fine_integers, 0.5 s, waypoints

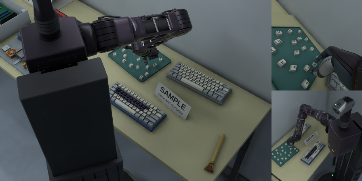R 352 -413 60, 0 0 -100, 63 -78 0, 10, tips 13 23 104, 13 56 105, 5 36 63, -8 34 56, -18 33 50. Base. Camera -781 -10 1260, 62 -18 -76, -31 -95 -2
35167,-41292,5982,-29591,-10525,-33,1045,1274,2294,10444,1266,5566,10542,513,3632,6268,-828,3400,5604,-1810,3267,5047,0,0,0

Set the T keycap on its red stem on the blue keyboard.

35325,-41127,1840,-29810,-9953,21,1049,1206,2268,10469,1239,5569,10560,508,3624,6269,-829,3404,5611,-1787,3341,4982,-6,-1,0
